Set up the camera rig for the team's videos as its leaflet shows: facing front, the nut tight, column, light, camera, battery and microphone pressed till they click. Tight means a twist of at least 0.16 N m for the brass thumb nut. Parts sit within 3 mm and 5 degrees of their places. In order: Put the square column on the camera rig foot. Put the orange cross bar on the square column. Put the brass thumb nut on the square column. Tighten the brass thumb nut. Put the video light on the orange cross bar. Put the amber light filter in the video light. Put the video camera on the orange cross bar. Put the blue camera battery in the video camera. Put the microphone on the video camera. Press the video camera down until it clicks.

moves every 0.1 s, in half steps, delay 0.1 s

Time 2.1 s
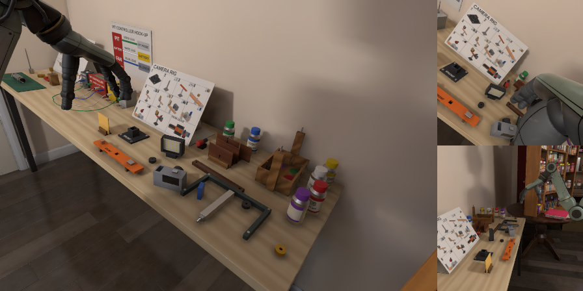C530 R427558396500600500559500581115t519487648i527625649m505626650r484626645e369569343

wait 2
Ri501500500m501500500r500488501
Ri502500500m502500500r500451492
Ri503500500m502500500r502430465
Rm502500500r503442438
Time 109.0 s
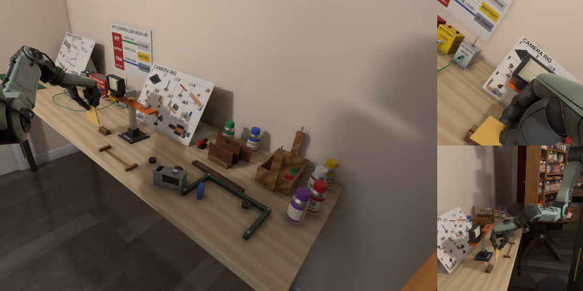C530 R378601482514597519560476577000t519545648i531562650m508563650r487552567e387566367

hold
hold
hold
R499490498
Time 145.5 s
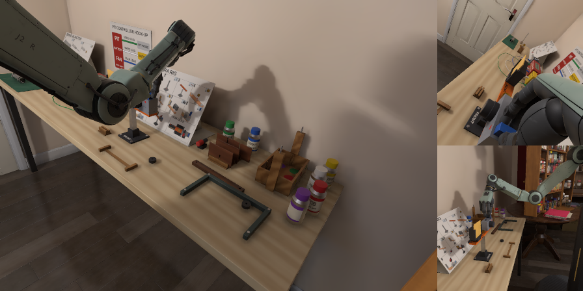C530 R443578471493600503426493566009t518540648i530567650m508570649r487552567e439553381

R499516498
R498510501
R496504502497500499500
R496496502496500497500
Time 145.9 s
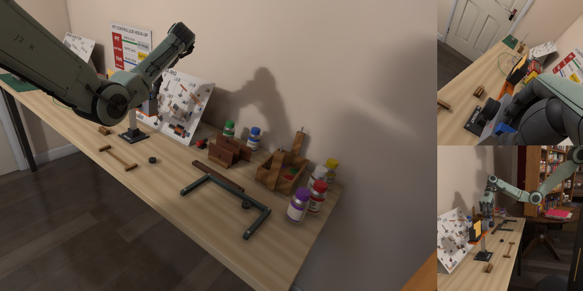C530 R444578471493600504426492566009t518540648i530567650m508570649r487552567e439553381

R496492502495500496500
R496492500
hold
hold
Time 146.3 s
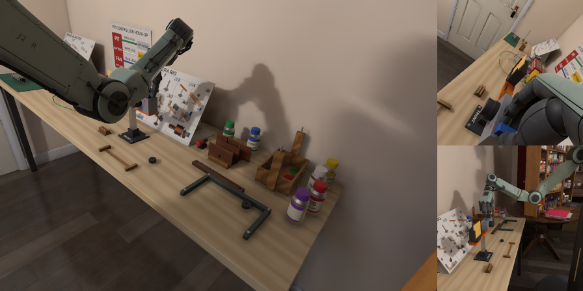C530 R443577472495600501426496567009t518540648i530568650m508570649r487552567e438552382

R502500499
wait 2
Rt503517495i498490496m499493497
Rt501506499i499497499m500497499
Rt500499500i500501500m500501500
hold
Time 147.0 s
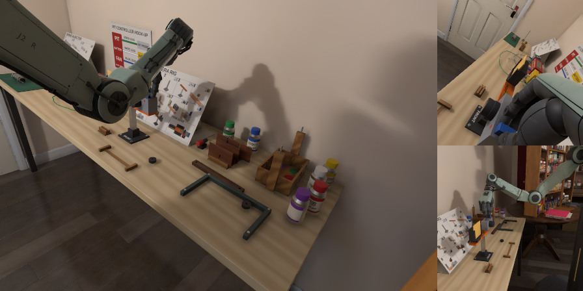C530 R443577472495600501426496567011t519539649i530568650m508570650r487552567e438553382

Ri500501500m500501500
Rt500500499
Rt500497500i500503500m500503500
Rt500493500i500509500m500507500r500498504
Rt501491500i500512499m500510499r500497507
Rt501493500i500510500m500508500r500497508
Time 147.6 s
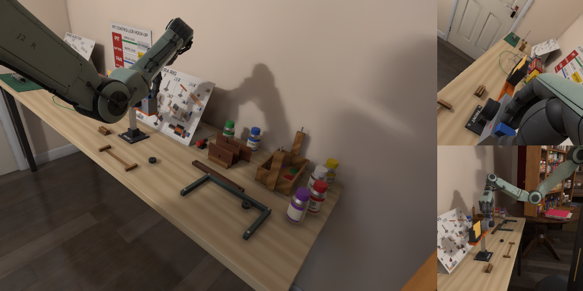C530 R443577472495600501426496567023t518534649i530576650m508577650r487550569e438552382

Rt501497500r500499507
Rr500500505
hold
Rr500500502
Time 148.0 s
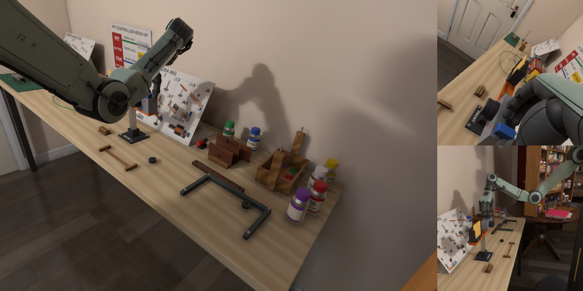C530 R443577472495600501426496567035t519529649i530583650m508583650r487549578e438552382

R500498500
R500494500
R500488500
R503476501500504500500
R508464502498508501500t500499500i501501500m500502500
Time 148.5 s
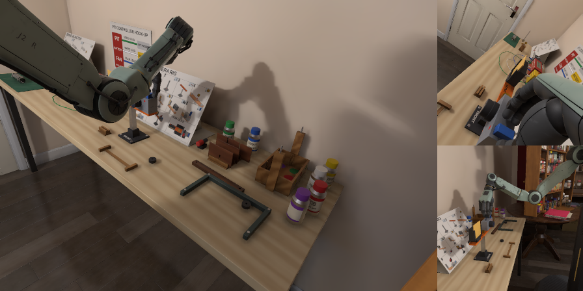C530 R443575472495600501426496567035t519529649i530583650m508583650r487548579e438552382

R520460507496518500500t500495500i501505500m500506500
R532462517491530500500t500492500i500508500m500509500
R546478523489544501500t500490500i500510500m500510500
R558500523488554500500t500489500i500511500m500510500
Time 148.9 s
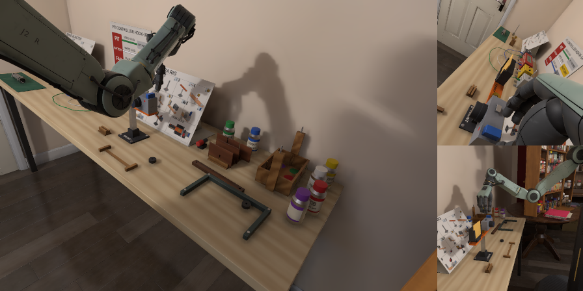C530 R447567474495600498436498577044t519525649i531588650m508588650r487548579e440549385

R567524518490558499500t500489500i500511500m500510500
R576544513493560499500t500489500i500511500m500511500
R584558504496562497500t500491500i500508500m500508500
R589566500497562495500m500505500
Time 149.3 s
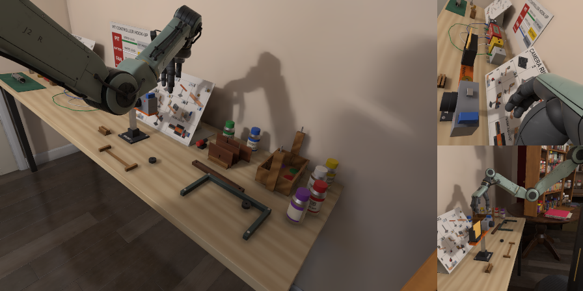C530 R461571478492599493474505596072t519511649i531602650m508602650r487548579e443548384

R592570493498562492500
R595572487501560490500
R594572481505558488500
R591572478505554488500
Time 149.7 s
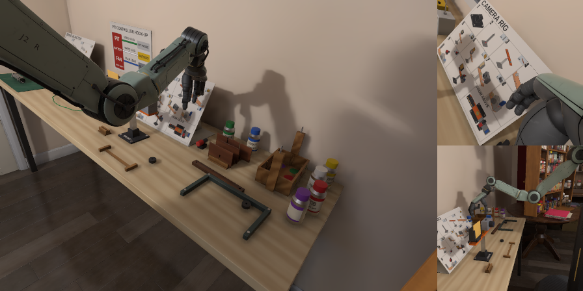C530 R479584477492599494515507599082t519506649i531606650m508607650r487549579e444553379

R572570486505544488500
R548568501506532490500
R519566519503518494500
R497564531502508495500
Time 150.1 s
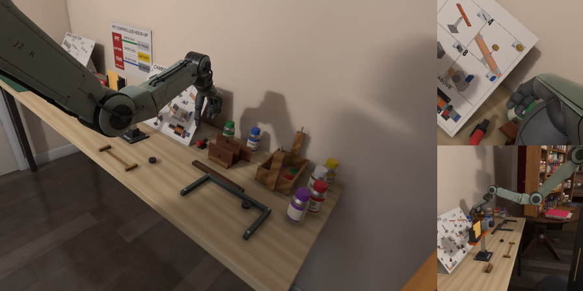C530 R498601475498600499552502586082t519506649i531606650m508607650r487549579e443557374

R486560533
R485556526
R490540515
R494528506
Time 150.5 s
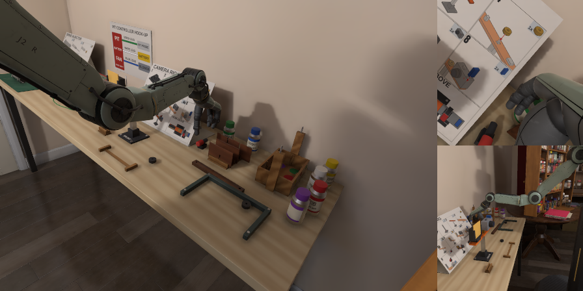C530 R497614481500600500555501584082t519506649i531606650m508607650r487549580e442554378

hold
R498504501
hold
R499502498
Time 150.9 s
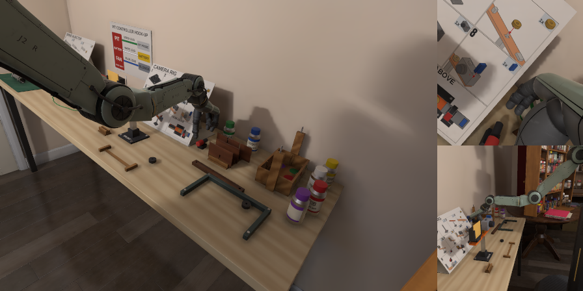C530 R496617482500600500555500584082t519506649i531606650m508607650r487549580e442553379

hold
hold
R500506500
R500518500
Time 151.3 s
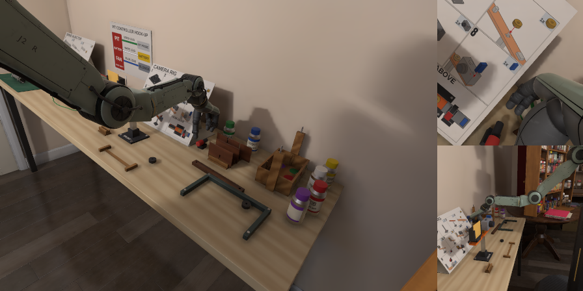C530 R496618482500600500555500584082t519506649i531606650m508607650r487549579e442554379

R499532498
R499540498500502500500t500503500m500498500
R502540499t500506500i500497500m500495500
R500532500
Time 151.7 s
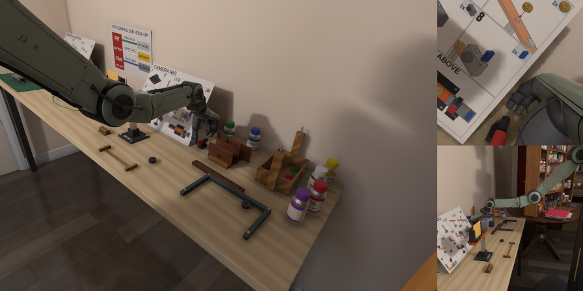C530 R496625482500600500555500583080t519507649i531606650m508606650r487549580e442553380

R500522500t500505500m500495500
R499514498t500504500i500497500m500495500
Rt500504500i500497500m500495500
Rt500504500i500497500m500495500
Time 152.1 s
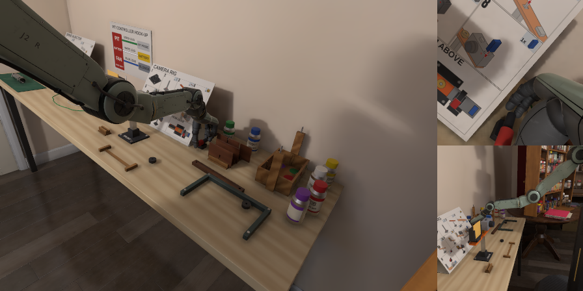C530 R496629482500600500555500583068t519513649i531602650m508599650r487549580e443551381

R500500500t500504500i500496500m500495500
Rt500499500m500500499
Ri500496500
Ri500495500
hold
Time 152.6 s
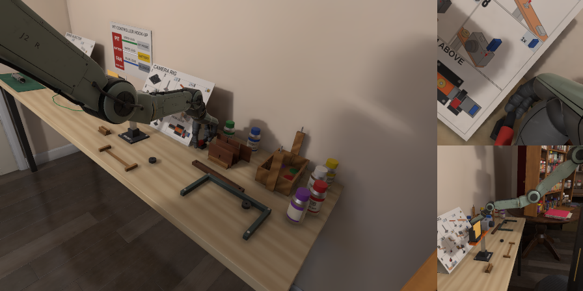C530 R496630482500600500555500583065t519514649i531598650m508597649r487549579e443552381

Rt500503500i500499499m500499500
Rt501511499i499497499m500496500r500500498
Rt501518498i499494499m500493499r500500496
Rt501518498i499491499m500492499
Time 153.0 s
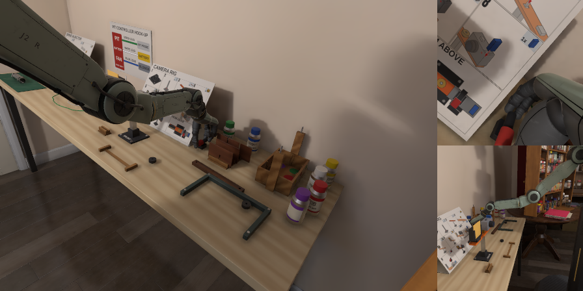C530 R496630482500600500555500583062t520515648i531596650m508596649r487549578e443552381

Rt501518498i499489499m500491499r500500496
Rt501518498m500490498r500500497
Rr500500497
Rt501519498r500501497
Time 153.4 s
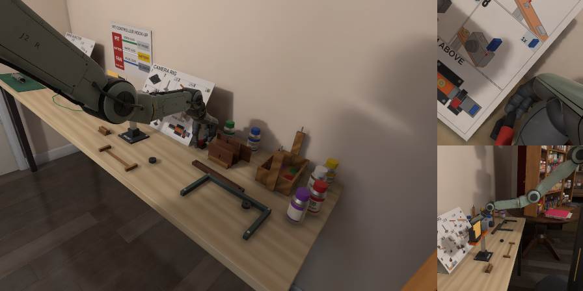C530 R496630482500600500555500583060t519516648i531595650m508595649r487549573e443552381

R500498500
R502490499m500492499r500501497
R501480497
R503462494r500501497
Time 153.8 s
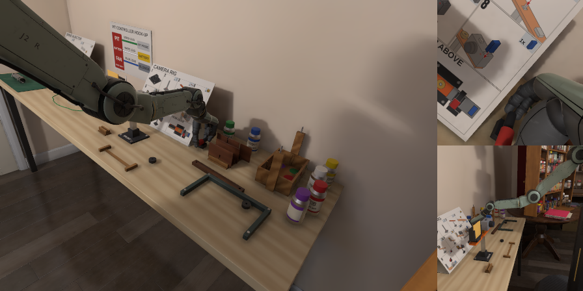C530 R496629482500600500555500583060t519516648i531595650m508595649r487550571e443552380

R505448488
R508436482
R510432476
R512430475
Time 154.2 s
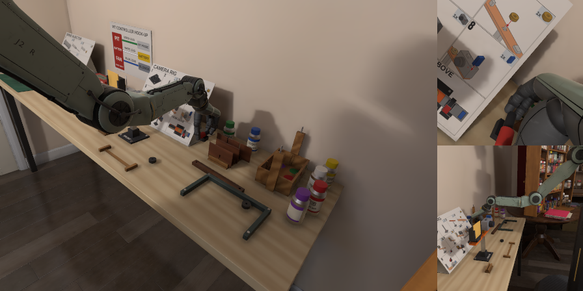C530 R497616478500600500555500583060t519516649i531595650m508595650r487551568e442556376

R512430475
R506428478
R495426487
R474422498497498499500
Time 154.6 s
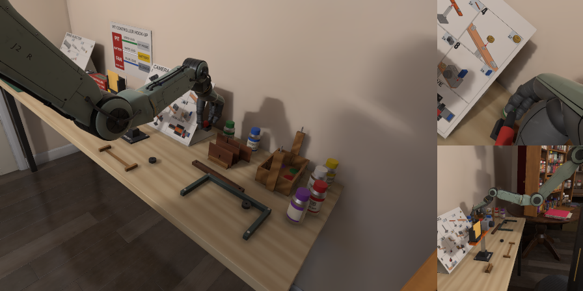C530 R499603474500600501556499583060t519516649i531595650m508595650r487551568e442558373

R454418507496496500500
R435416515496498500500
R424414519496498497500
R417412515496498497500
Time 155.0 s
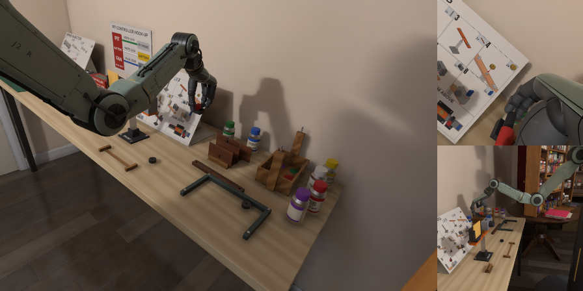C530 R488583475501600499554500584060t519516649i531595650m508595650r487551568e439557376

R414416510496500500500
R412424505
R407436505498502501500
R401460506499506503500
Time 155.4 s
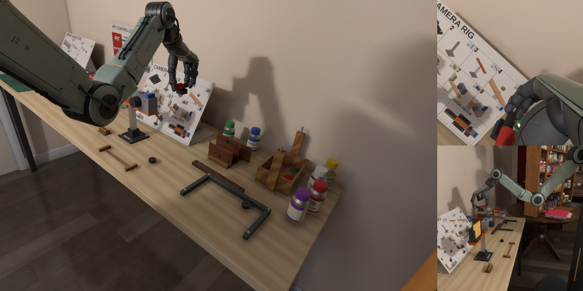C530 R469566477502600498554501584060t519516649i531595650m508595650r487551568e432555382

R394482510497508504500t502519498m499491498r500501500
R389502513497508504500
R390512512499508503500
R406520508501508502500
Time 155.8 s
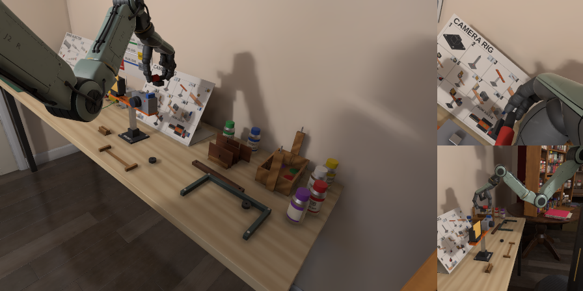C530 R446563479500600497559502581060t519516649i531595650m508595650r487551568e421555385

R427522504501506502500
R455522502501504502500
R479516500
R493508499
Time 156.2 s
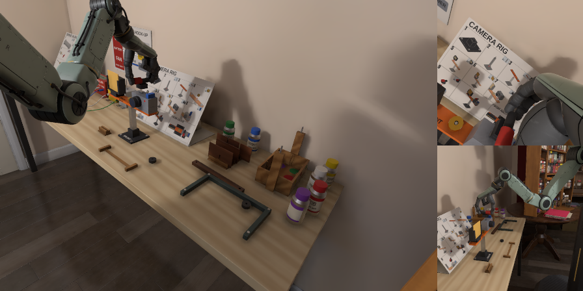C530 R433567480500600498563502578060t519516649i531595650m507595649r487552568e413557383

hold
R500498500
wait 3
R500502500
R500504500
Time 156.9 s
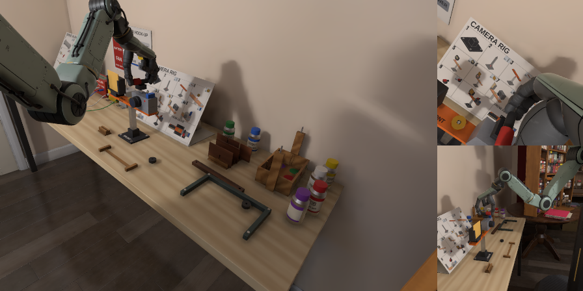C530 R432568480499600498563502578060t519516649i531595650m507595649r487552568e412558383

R502504499
R503504501
R503506501499502498500
R500508500
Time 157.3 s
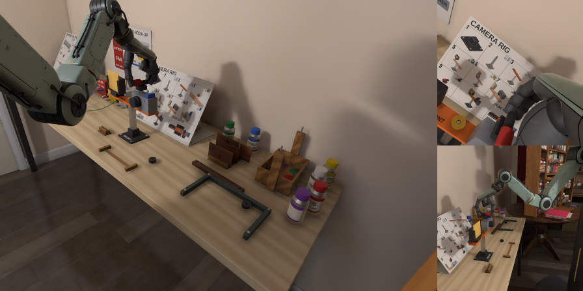C530 R432569480499600498563502578060t519516649i531595650m507595649r487552568e412558382

R499510498500500500500
R499512498
R502510499
R500510500
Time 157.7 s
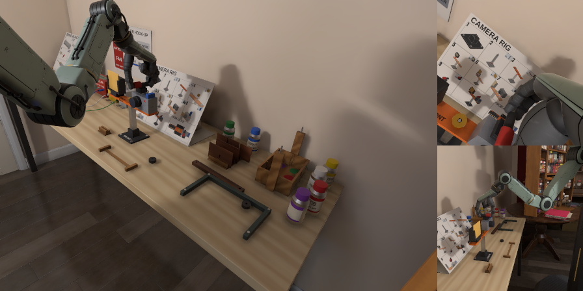C530 R432572480500600498563502578060t519516649i531595650m507595649r487552568e412559382

R500510500
R500510500
R500510500
hold
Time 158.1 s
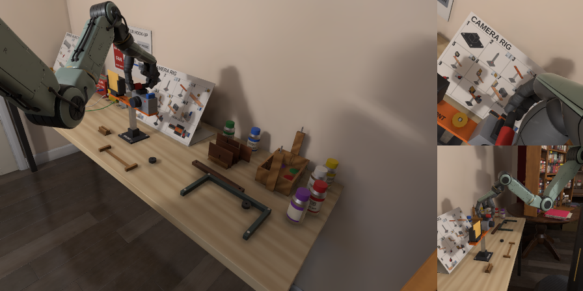C530 R432573480500600498563502578060t519516649i531595650m507595649r487552568e412559381

hold
R500514500t501522497i499489499m501490498
R502520499501500502500t501523497i499488499
R504524498502500504500
R504528498500500504500m500490498
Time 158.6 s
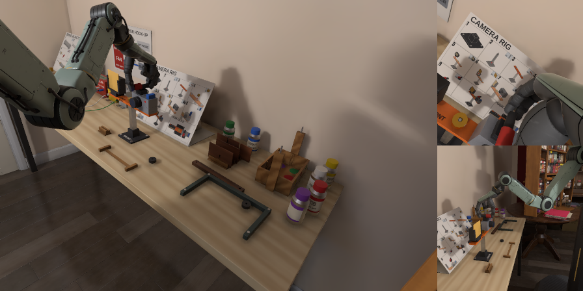C530 R432573480499600499563501577060t519516649i531595650m508594649r487552568e412560380

R502528499
R500524500
R499512503
R500490504498500496500t502521496i498485498m500495500
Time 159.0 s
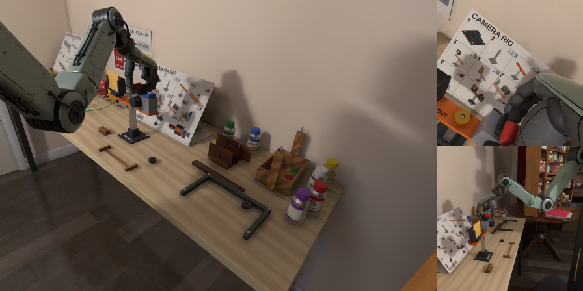C530 R432577479497600499563503578048t518522648i531592650m508586648r487552568e413561379

R499480503497498495500t503521496
R499474503i498485498
hold
R500488500m500496499
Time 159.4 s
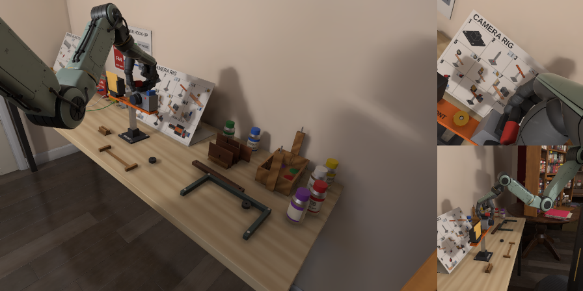C530 R432574480500600497562503578047t518523648i531592650m508586648r487552568e412560381

hold
hold
hold
R499498498498500496500
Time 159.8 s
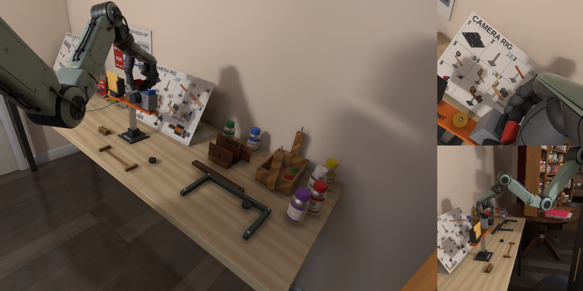C530 R432573480499600497563502578047t518523648i531592650m507586649r487552568e412559381

R496498497498498492500
R495498498498498492500
R495498498496498493500
R497498499496498493500
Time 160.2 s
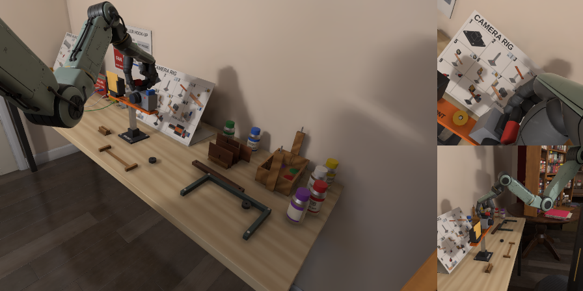C530 R432573480504600496562501579046t519523648i531591650m507587649r487552568e411559381

R497498499498498492500
hold
hold
hold
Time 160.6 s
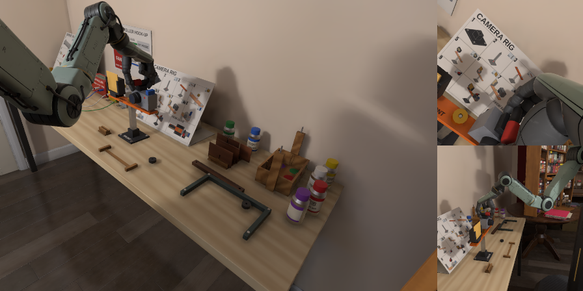C530 R431573480508599494561499579046t519524648i531590650m507587649r487552568e410559382

R499496498
R499494498
R499492498
hold
R500494500
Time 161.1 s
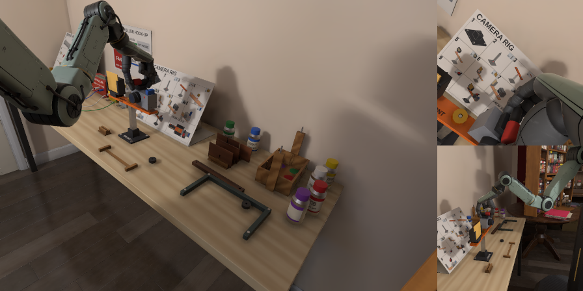C530 R431573479508600494561499579045t519524648i531590650m507587649r487552568e410559382

hold
hold
hold
R501498497498498501500t501518497m501494499
R503498496
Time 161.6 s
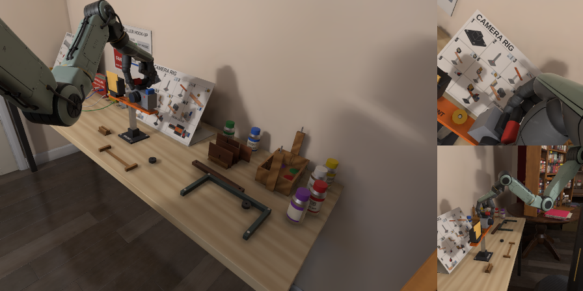C530 R431572480508600494561499579045t519524648i531590650m507587649r487552568e410559382

R504498495500498500500
R504498495500498500500
R504498495500498500500
R503496496500498500500
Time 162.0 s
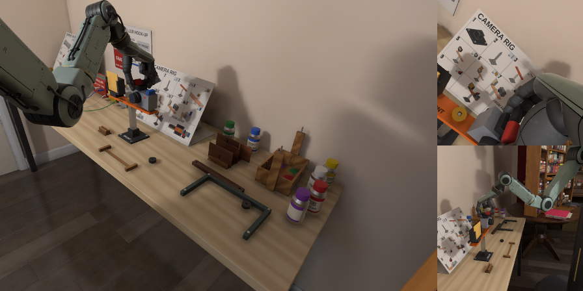C530 R432573479508600494559500580045t519524648i531590650m507587649r487552568e410559381

R503498496498498501500
R504496498498498501500
hold
hold
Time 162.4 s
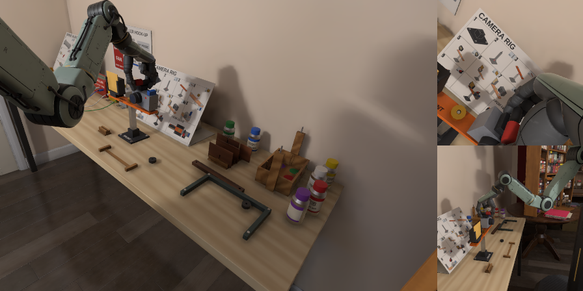C530 R433573478507600493558501581045t519524648i531590650m507587649r487552568e411559381

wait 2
R501498497
hold
R503500496
R503502496
R504502498
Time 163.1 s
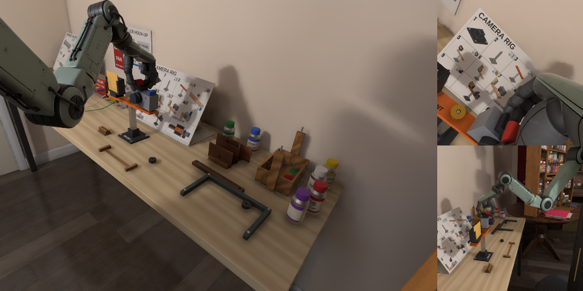C530 R433573478507600493558501581045t519524648i531590650m507587649r487552568e411559381

R502502499
R500502500
R499502498t500518497m501494498
R499502498
